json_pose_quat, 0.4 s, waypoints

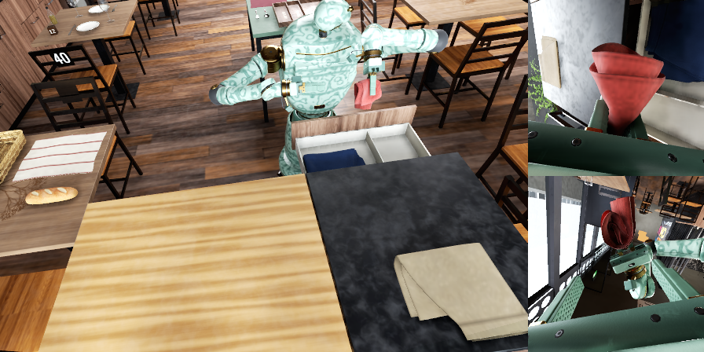R 491 -79 1069, 18 98 4, -87 18 -45, 96. L 531 115 1037, 60 -8 -80, -79 14 -60, 17. Base. Camera 1580 -350 1780, -68 0 -74, 10 99 -9
{"right": {"position": [0.491, -0.079, 1.069], "rotation": [0.646, -0.556, 0.413, 0.321], "gripper": 0.096}, "left": {"position": [0.531, 0.115, 1.037], "rotation": [0.216, -0.612, 0.724, -0.234], "gripper": 0.017}, "base": [0.000, 0.000, 0.000]}

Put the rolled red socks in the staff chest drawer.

{"right": {"rotation": [0.646, -0.557, 0.413, 0.320], "gripper": 0.110}, "left": {"position": [0.545, 0.183, 0.998], "rotation": [0.231, -0.625, 0.703, -0.247], "gripper": 0.013}}
